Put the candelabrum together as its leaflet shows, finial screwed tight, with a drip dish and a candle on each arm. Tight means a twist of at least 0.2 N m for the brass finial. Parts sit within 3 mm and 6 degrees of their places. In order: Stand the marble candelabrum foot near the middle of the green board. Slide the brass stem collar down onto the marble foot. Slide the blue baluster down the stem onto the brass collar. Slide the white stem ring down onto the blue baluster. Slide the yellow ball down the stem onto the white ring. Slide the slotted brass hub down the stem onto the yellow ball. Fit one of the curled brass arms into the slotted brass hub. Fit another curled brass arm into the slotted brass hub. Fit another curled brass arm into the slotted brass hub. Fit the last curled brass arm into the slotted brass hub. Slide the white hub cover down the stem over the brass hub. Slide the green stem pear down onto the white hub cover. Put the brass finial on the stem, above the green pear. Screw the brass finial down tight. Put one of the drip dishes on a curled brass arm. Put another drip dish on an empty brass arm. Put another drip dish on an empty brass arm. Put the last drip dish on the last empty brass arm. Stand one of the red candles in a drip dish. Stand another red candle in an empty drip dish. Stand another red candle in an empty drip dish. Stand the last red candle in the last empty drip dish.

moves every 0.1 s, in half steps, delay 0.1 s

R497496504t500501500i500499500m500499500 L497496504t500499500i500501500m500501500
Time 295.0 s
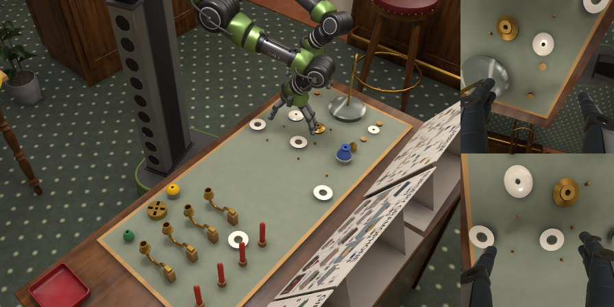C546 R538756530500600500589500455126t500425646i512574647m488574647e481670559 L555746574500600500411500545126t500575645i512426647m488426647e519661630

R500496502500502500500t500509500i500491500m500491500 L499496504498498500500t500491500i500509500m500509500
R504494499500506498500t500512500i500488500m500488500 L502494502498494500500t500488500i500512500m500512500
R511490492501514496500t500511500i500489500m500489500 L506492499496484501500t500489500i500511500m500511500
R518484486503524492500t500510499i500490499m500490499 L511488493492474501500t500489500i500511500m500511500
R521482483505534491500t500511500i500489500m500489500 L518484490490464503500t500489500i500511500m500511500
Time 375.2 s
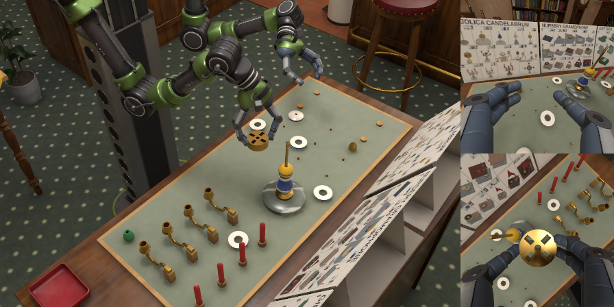C546 R511710470504594466401499486050t500466645i512534646m488533646e429710514 L549719540547543423415500448051t500534646i512467646m488466647e458721613

R543466512500510498500
R527478510500506498500
R513486506
hold
hold
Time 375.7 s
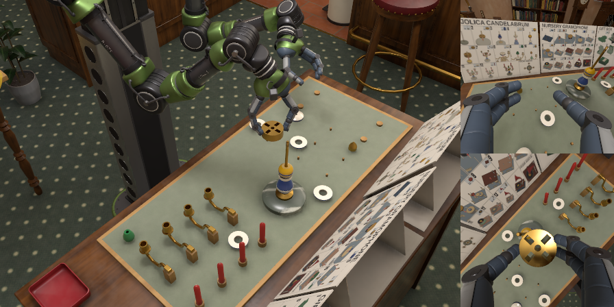C546 R518706472503594466400500491050t500466645i512534646m488533646e435707514 L549719540547543423415500448051t500534646i512467646m488466647e458721613

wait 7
R496494499
hold
hold
hold
R504498499
R511498493
R526498486
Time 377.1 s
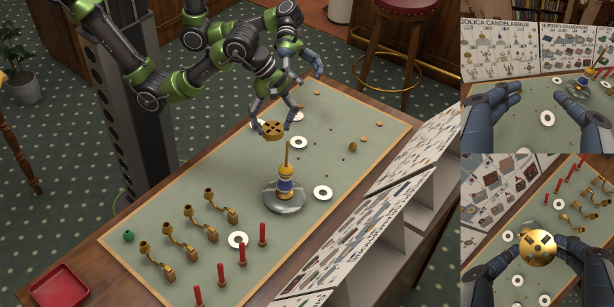C546 R518706471503594466400500491050t500466645i512534646m488533646e436707513 L549719540547542423415500448051t500534646i512467646m488466647e458721613

R539500479
R544504478502502500500
R539508479
R526510486
R511512493
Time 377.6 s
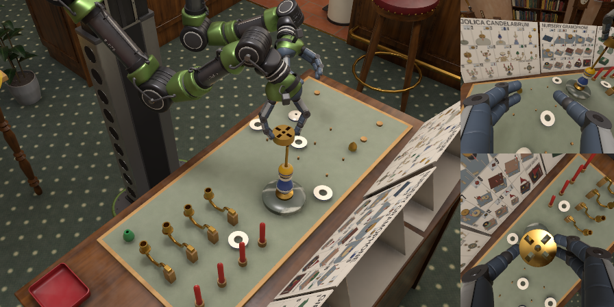C546 R526707467502594467400499492050t500466645i512534646m488533646e441703511 L549719540547543423415500448051t500534646i512467646m488466647e458721613

R502510498
R498510502
hold
hold
hold
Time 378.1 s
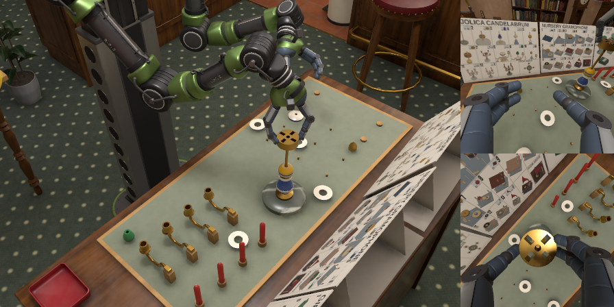C546 R527710467502594467400499492050t500466645i512534646m488533646e440703511 L549719540547542423415500448051t500534646i512467646m488466647e458721613

hold
hold
R496504499
R496516499
R496540499
R498560502
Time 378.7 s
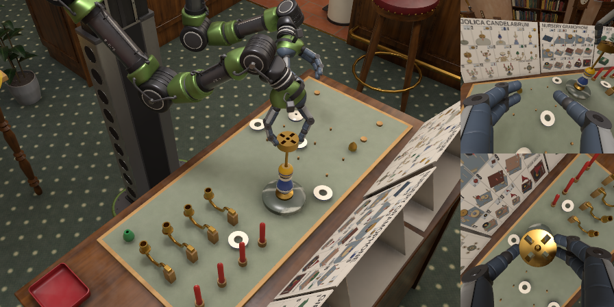C546 R527713466502594467400500492050t500466645i512534646m488533646e439704511 L549719540547542423415500448051t500534646i512467646m488466647e458721613

R496580501
R498586502
R496578501m500482496
R496560501
R496540501
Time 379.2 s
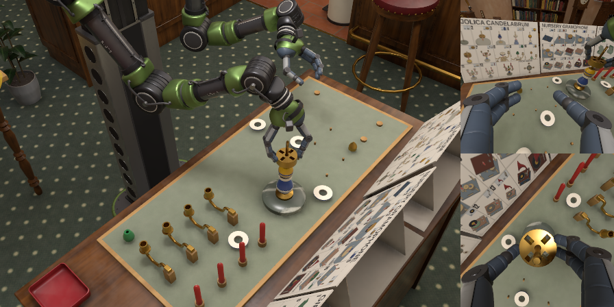C546 R527729466502594467400499492050t500466645i512534646m488533646e433708514 L549719540547543423415500448051t500534646i512467646m488466647e458721613

R498526502t500516497i500487498m500486497
Rt500506499i500495499m500495499
R498504502t500499500i500501500m500501500
Rt500498500i500502500m500502500
Rt500497500i500503500m500503500
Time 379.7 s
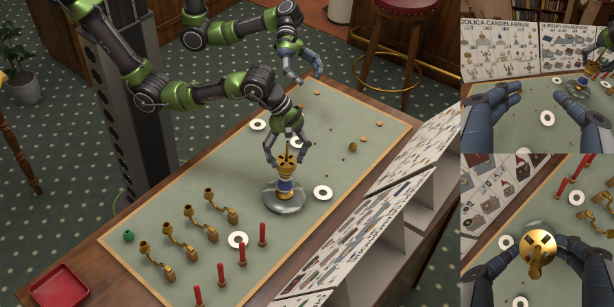C546 R527732467502594467400500492054t500464645i512536646m488535646e432709514 L549719540547542423415500448051t500534646i512467646m488466647e458721613

hold
Rt500498500m500502500
hold
R496498499m500501500
Rt500499500
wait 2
R498490502t500496500i500504500m500504500
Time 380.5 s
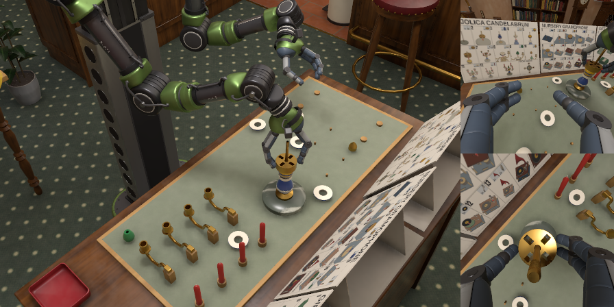C546 R527733466502594467400500492059t500461645i512537646m488538646e432709514 L549719540547542423415500448051t500534646i512467646m488466647e458721613

R497480504t500496500
R495468509t500497500
R488462514502500498500t500505500i500495500m500495500
R475458523506500499500t500513500i500488500m500488500
R458458528508500499500t500512500i500488500m500488500
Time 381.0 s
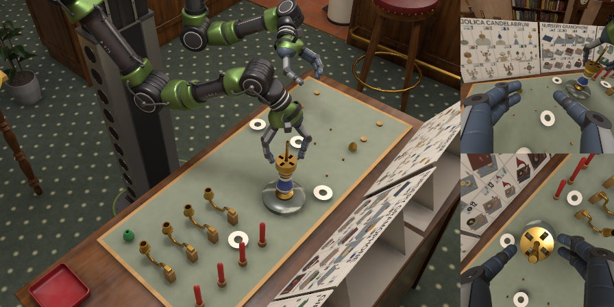C546 R526727469503595468400500492056t500463645i512536646m488536646e433709514 L549719540547542423415500448051t500534646i512467646m488466647e458721613

R441464528510500497500t500512500i500488500m500488500
R426474524512500498500t500503500i500497500m500497500
R405490515516502498500t500514496i500489497m500489497
R392504509518502501500t500501500i500499500m500498500
R383524498520504501500t500513497i500490498m500489498
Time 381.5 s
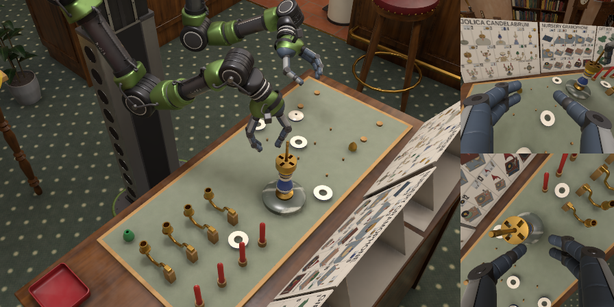C546 R510723473504597477400503493027t500479643i512523645m488523645e423714516 L549719540547542422414500448051t500534646i512467646m488466647e458721613

R382540489520504503500t500496503i500501502m500501502
R386558478522504503500t500507499i500494499m500494499
R393568471520502505500t500493502i500504501m500504501
R400578464518502505500t500495501i500503501
R406580462516502504500
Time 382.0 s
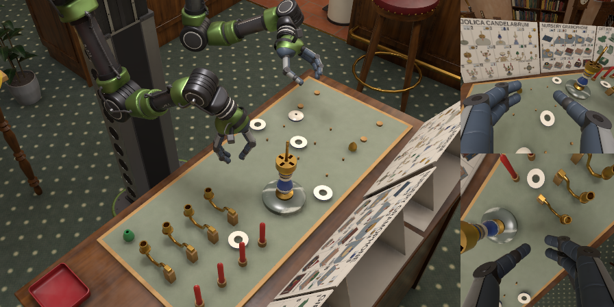C546 R486736468502600492400501495029t500476645i512523646m488522646e407719518 L549719540547542423414500448051t500534646i512467646m488466647e458721613

R418576464514502504500
R430568468512502504500
R447554474510502501500
R460540480
R473526488504500501500
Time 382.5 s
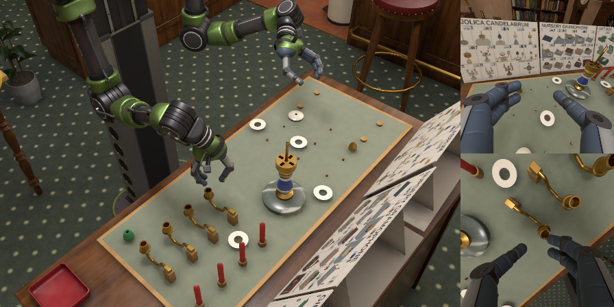C546 R474748463501600499400501496031t500475645i512523647m488523646e399720521 L549719540547542423414500448051t500534646i512467646m488466647e458721613

R481516493
hold
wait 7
R500500500
hold
hold
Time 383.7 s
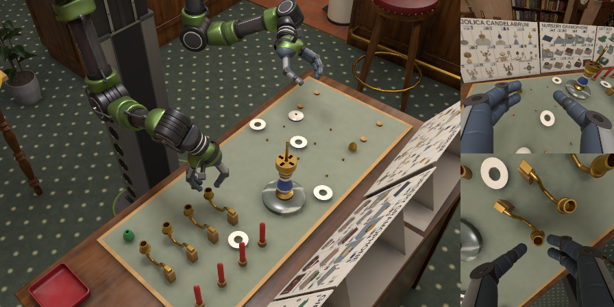C546 R472750462500600500400500496031t500475645i512523647m488523646e398721521 L549719540547542423415500448051t500534646i512467646m488466647e458721613

R500498502
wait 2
R498508502
R496518499
R496532499
R498536500t500504500i500496500m500497500
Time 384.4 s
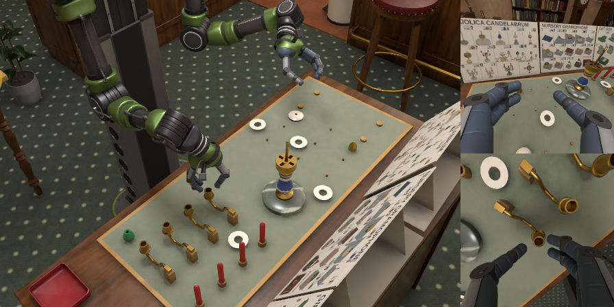C546 R472752462500600500400500496031t500475645i512523647m488523646e398721521 L549719540547542423415500448051t500534646i512467646m488466647e458721613

R498532500t500505500i500495500m500496500
R498524502i500495500m500496500
R498514502t500505500i500495500m500496500
Rt500505500i500495500m500496500
Rt500505500i500495500m500496500
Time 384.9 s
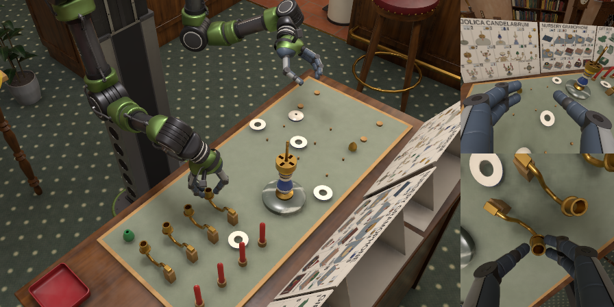C546 R472757462500600500400500496020t500481645i512517647m488519646e397721522 L549719540547543423415500448051t500534646i512467646m488466647e458721613

Rt500505500i500495500m500496500
Rt500499500i500499500m500496501
Rt500505498i500495498m500497499
Rt500515493i500488495m500490496
R500500500t500524488i500481492m500484492
Rt500526487i500480491m500482492
Ri500480491m500482492
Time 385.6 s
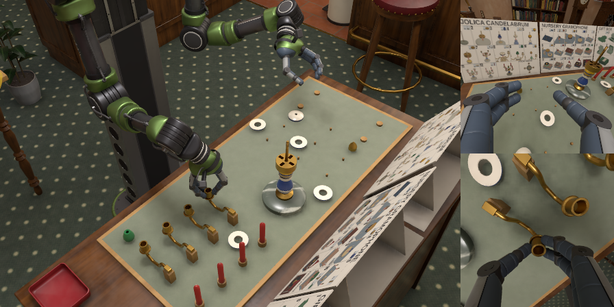C546 R472758462500600500400500496012t500485644i512514646m488514646e397721522 L549719540547543423415500448051t500534646i512467646m488466647e458721613

R498496502t500524488
R498492502
R498484502
R498472502
R499456504
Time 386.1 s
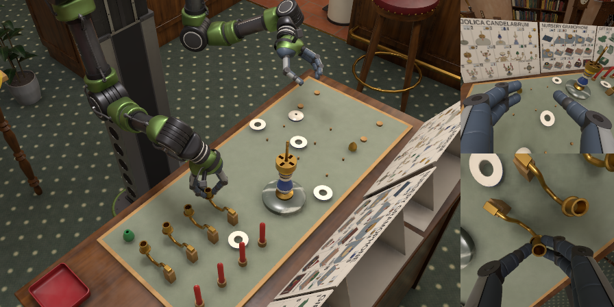C546 R472757461500600500400500496012t500485644i512514646m488514646e397721522 L549719540547543423415500448051t500534646i512467646m488466647e458721613

R503442507
R514428514t500518492i500484493m500486494
R527414522t500516493i500485494m500488495
R542402532t500517492i500484493m500487494
R551394538498502500500t500520490i500482492m500484493
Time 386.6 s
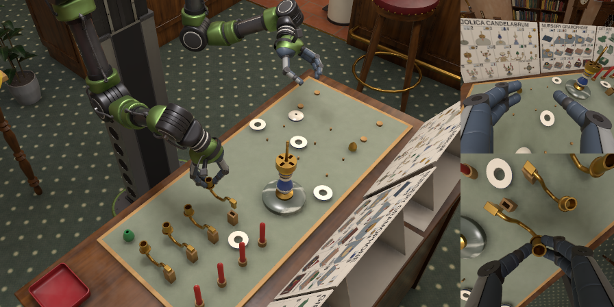C546 R475743464500600500400500496012t500485644i512514647m488515646e401720519 L549719540547542423415500448051t500534646i512467646m488466647e458721613

R558394545t500522489i500480491m500482492
R564394549498502498500t500523488
R569400554
R575408555t500523489i500479491
R577426555
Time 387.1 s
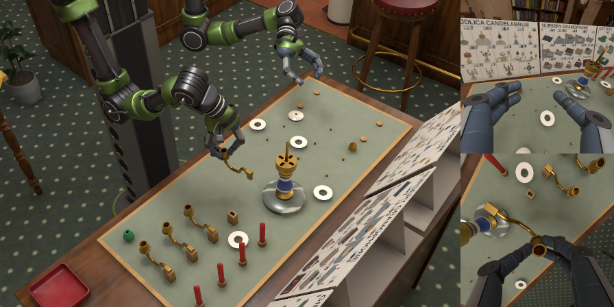C546 R488723473501600499400501497012t500486644i512514646m488515646e414716514 L549719540547542423415500448051t500534646i512467646m488466647e458721613

R574446551502498500500
R565468543
R554484534
R539494524502500500500
R524500516
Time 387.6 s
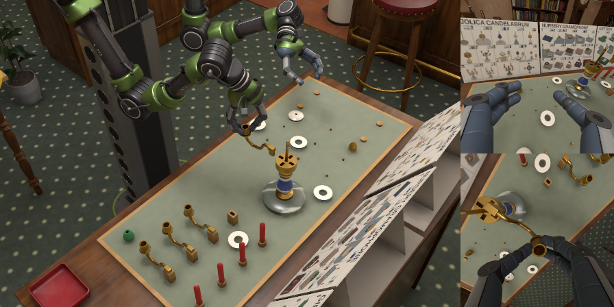C546 R502714482500600499400500496012t500486644i512514647m488515646e425712513 L549719540547543423415500448051t500534646i512467646m488466647e458721613

R513500510
hold
hold
hold
hold
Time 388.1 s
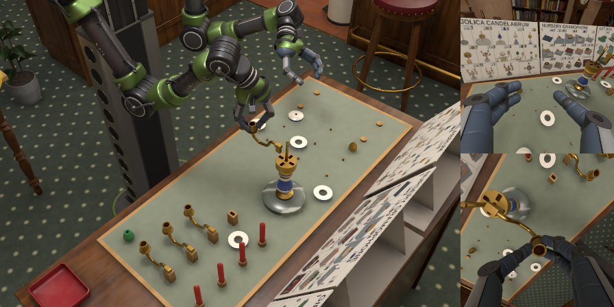C546 R505714483500600500400500497012t500486644i512514647m488515646e426711513 L549719540547542423415500448051t500534646i512467646m488466647e458721613

R498498500
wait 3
R503500505498500502500
R507506507497500506500
R511518510495500507500
R511530508495500507500
R507532507
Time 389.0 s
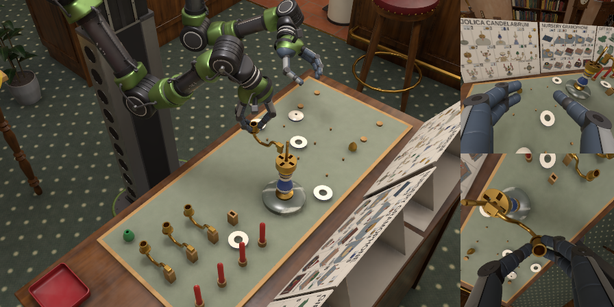C546 R506716484497600498400497497012t500486644i512514647m488515646e428711514 L549719540547542423415500448051t500534646i512467646m488466647e458721613

R503528505
R500520502
R498514502
hold
Rt500522490i500479490m500481492
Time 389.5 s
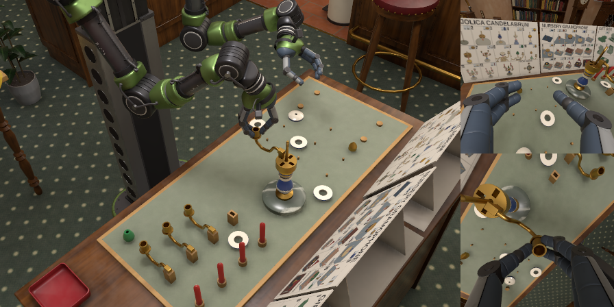C546 R507721485495600497400495497012t500486644i512514647m488515646e426712515 L549719540547542423415500448051t500534646i512467646m488466647e458721613

R498500500
hold
hold
hold
R498502502
R498508502
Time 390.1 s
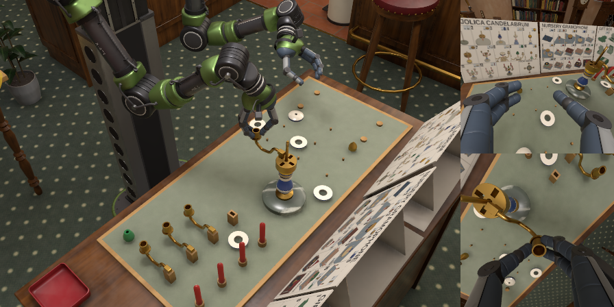C546 R507722485495600497400495497012t500485644i512514646m488514646e426712515 L549719540547542423415500448051t500534646i512467646m488466647e458721613

R498514502
R498516502
R498514500
R496510499t500517492i500484493m500486494
R496506499t500506498i500494498m500495498
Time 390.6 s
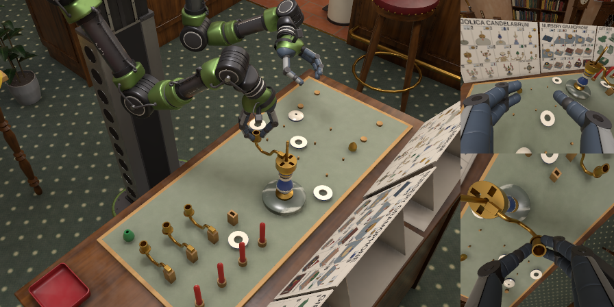C546 R508725485495600497400495497012t500485644i512514646m488514646e425713516 L549719540547542423415500448051t500534646i512467646m488466647e458721613

Rt500499500i500501500m500501500
Rt500498500i500502500m500502500
Rt500498500i500502500m500502500
hold
Rt500499500
hold
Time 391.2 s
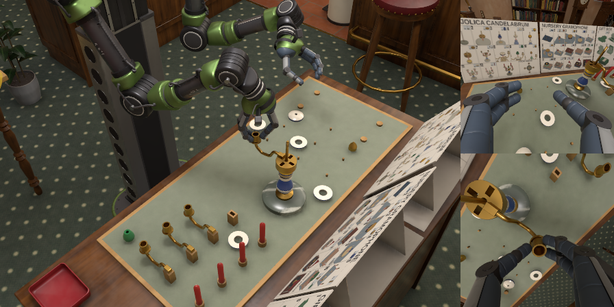C546 R507725485495600497400495497019t500482645i512517647m488518646e424713516 L549719540547542423415500448051t500534646i512467646m488466647e458721613

R498498502
hold
hold
R498490502t500495500i500507500m500506500
R498480500t500494501m500508500
R497462495500502500500
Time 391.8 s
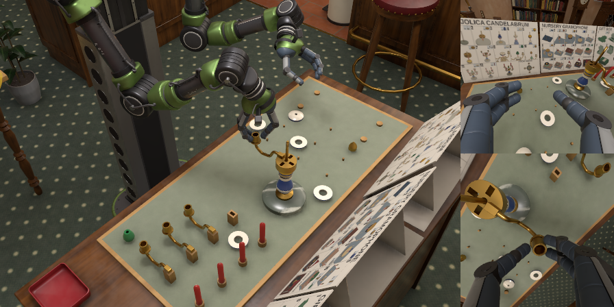C546 R507724485496600497400496497027t500478645i512522647m488522646e425713516 L549719540547542423415500448051t500534646i512467646m488466647e458721613

R493450489498504500500t500497500m500502500
R483452477498508500500t500498500
R471462466496512499500
R450482451496518499500
R434500436494524499500
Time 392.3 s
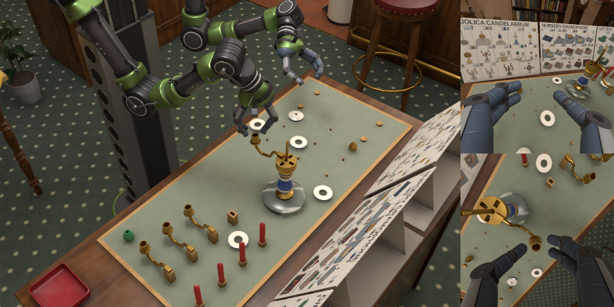C546 R504716480496600496400496503032t500475645i512524647m488525646e426712513 L549719540547542423414500448051t500534646i512467646m488466647e458721613

R418518424492528499500
R409528414492532501500
R401538411492534501500
R400542411492534501500
R399546413490534501500
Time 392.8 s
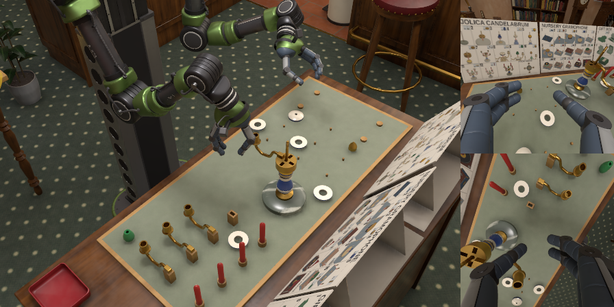C546 R486722463495600492403497525032t500475645i512524647m488525646e415716513 L549719540547542423414500448051t500534646i512467646m488466647e458721613

R401546415490534503500
R401548417490534503500
R399550417490534503500
R398552419490534503500
R398552419491534505500
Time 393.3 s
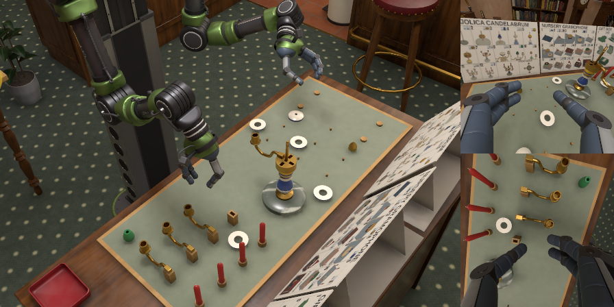C546 R466732445491599487412498547032t500475645i512524647m488525646e404719515 L549719540547542423414500448051t500534646i512467646m488466647e458721613

R398552419491532505500
R398550419491532505500
R400552421491532505500
R402548425489532505500
R411546433491530505500
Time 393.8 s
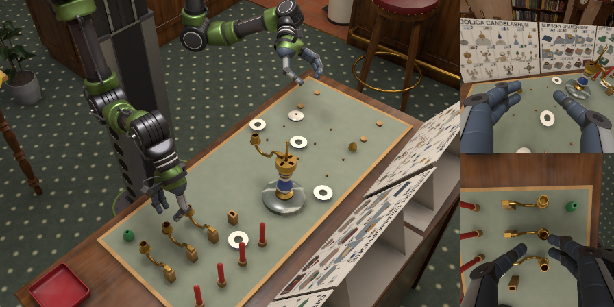C546 R445743428485598485425498566032t500475645i512524647m488525646e398720516 L549719540547542423414500448051t500534646i512467646m488466647e458721613

R421540442492526503500
R440530455493520503500
R454522467495514503500
R471514478
R480508487498506502500
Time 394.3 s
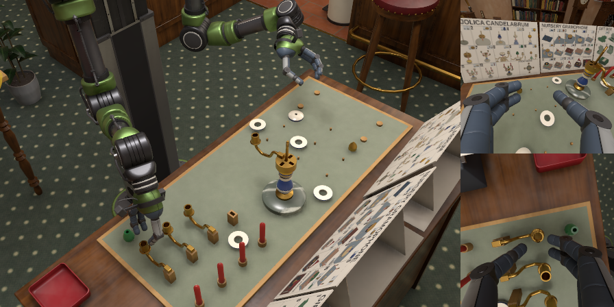C546 R433749419480597484435499576032t500475645i512524647m488525646e396720516 L549719540547543423414500448051t500534646i512467646m488466647e458721613

hold
hold
hold
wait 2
R498508500
R498520500
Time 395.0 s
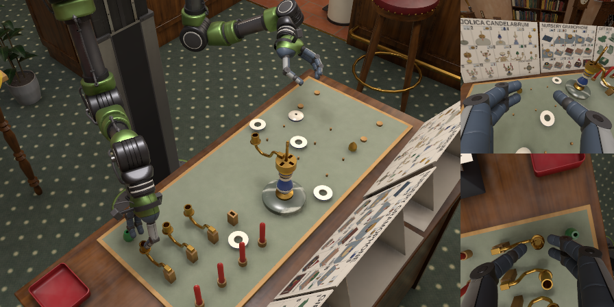C546 R432750418480597484436500577032t500475645i512524647m488525646e396720516 L549719540547543423415500448051t500534646i512467646m488466647e458721613

R498532500
R498536502t500504500i500495500m500497501
R500532502t500505500i500494500m500496501
R500524502t500505500i500494500m500496500
R500514500t500505500i500494500m500494500
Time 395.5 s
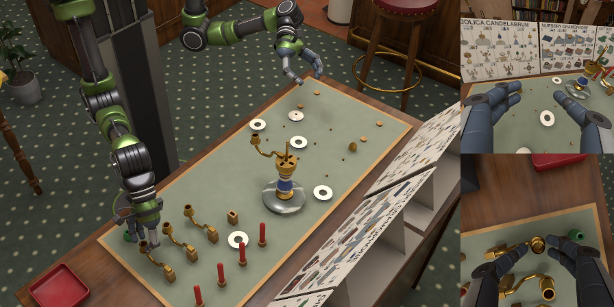C546 R431756418480597484436500577025t500479645i512520647m488522647e395720517 L549719540547543423415500448051t500534646i512467646m488466647e458721613

Rt500505500i500494500m500494500
Rt500505500i500494500m500495500
Rt500502500i500497500m500494500
Ri500498499m500498499
Rt500511496i500491496m500492497
Rt500520490i500483492m500485493
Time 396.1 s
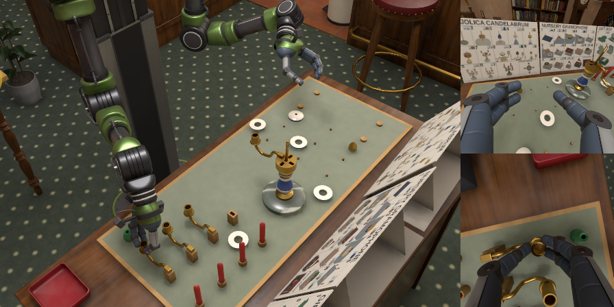C546 R431758418480597484436500577015t500483646i512515647m488516647e395720517 L549719540547542423415500448051t500534646i512467646m488466647e458721613

Rt500523489i500482492m500483493
Rm500483493
Rt500517492i500485494m500486494
R497496504
R498492502
R498482502
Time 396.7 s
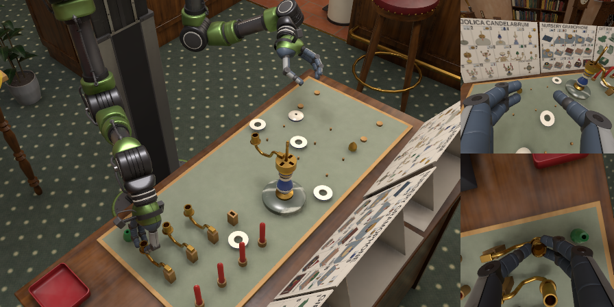C546 R432758418480597484436500577012t500485645i512513646m488515646e395720517 L549719540547543423415500448051t500534646i512467646m488466647e458721613

R498468502t500520491i500484494m500485494
R501452504500498500500t500522489i500482493m500483493
R509438505500494500500t500518492i500486494m500487495
R521430509500486500500
R536428513500476500500
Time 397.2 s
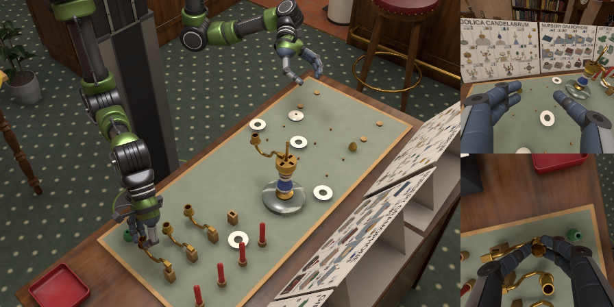C546 R432750418480597483435500576012t500485645i512513646m488515646e396720515 L549719540547542423415500448051t500534646i512467646m488466647e458721613

R552434519500466500500t500520491i500484493m500484494
R565440523500460498500t500522489i500482492m500482493
R573448527500456498500t500524488i500480491m500480492
R577456529502452500500
R577462529500450500500
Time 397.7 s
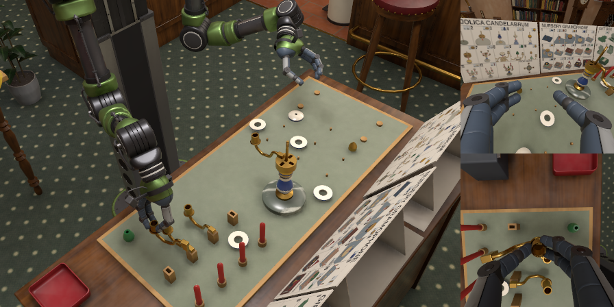C546 R444738422485597479418500557012t500485644i512513646m488515646e400719512 L549719540547543423415500448051t500534646i512467646m488466647e458721613

R577464529500450500500
R577468529500452498500
R577468529502452498500
R576470531502452498500
R576472531502452500500
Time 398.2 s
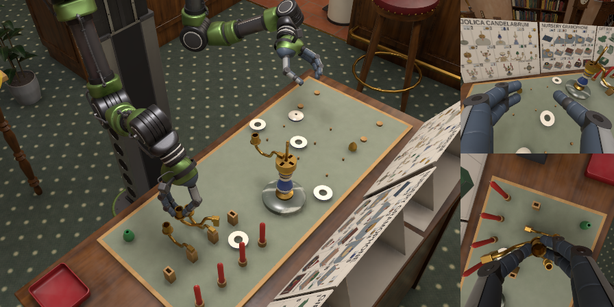C546 R461731427493597476403499526011t500485644i512513646m488515646e405717508 L549719540547543423415500448051t500534646i512467646m488466647e458721613

R576472531500450500500
R576472531500450498500
R576472531500450498500
R574472531500452498500
R574472531500452498500
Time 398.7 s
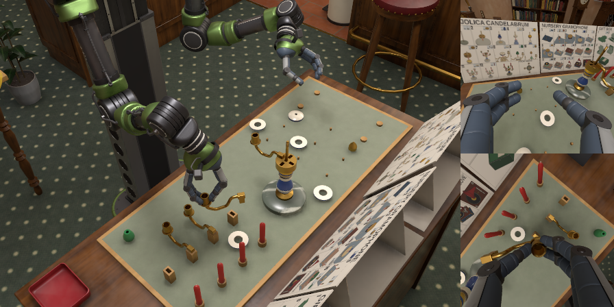C546 R477726433502597475400499491011t500485644i512513646m488515646e412714503 L549719540547543423415500448051t500534646i512467646m488466647e458721613

R574472531500452498500
R574474533500450498500
R574472533500450498500
R572474532500452498500
R566476530500456500500
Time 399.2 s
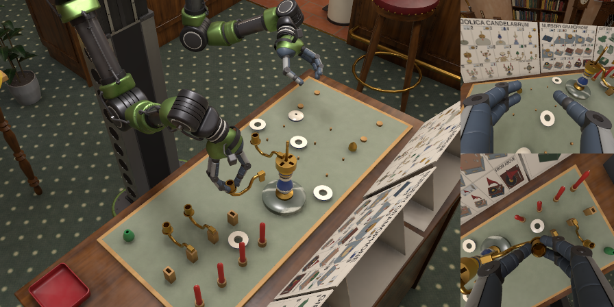C546 R493721439511597477409500458011t500485644i512513646m488515646e420710498 L549719540547543423415500448051t500534646i512467646m488466647e458721613

R555478526500464500500
R544482520500472498500
R530486514500480498500
R519492511500486498500
R509494505
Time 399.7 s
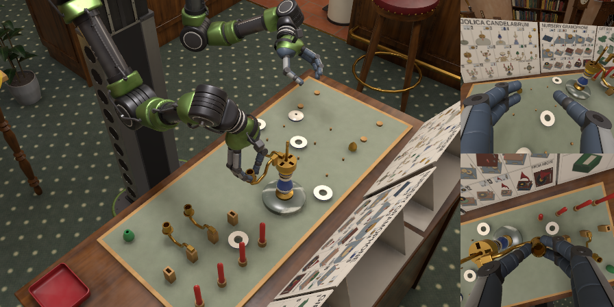C546 R503717443516597479421500439011t500485644i512513646m488515646e426706496 L549719540547543423415500448051t500534646i512467646m488466647e458721613

R504496503
R500496502502498500500
hold
hold
hold
